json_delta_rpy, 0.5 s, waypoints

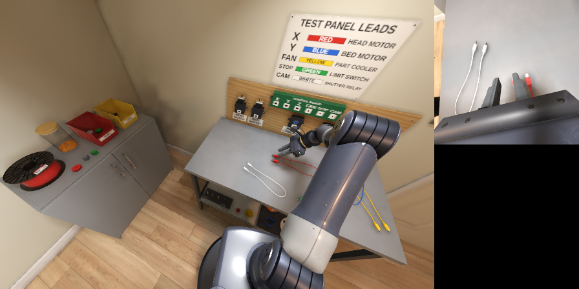R 585 -46 905, 2 58 -82, 100 -6 -1, 26. Base. Camera 17 172 1537, 64 16 -75, 25 -97 0

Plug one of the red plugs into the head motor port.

{"arm": {"position": {"x": 9.0, "y": -8.5, "z": -90.0}, "rotation": {"roll": 0.2, "pitch": -0.1, "yaw": -1.1}}, "base": {"forward": 0.1, "left": 0.1, "turn_left": 0.0}}
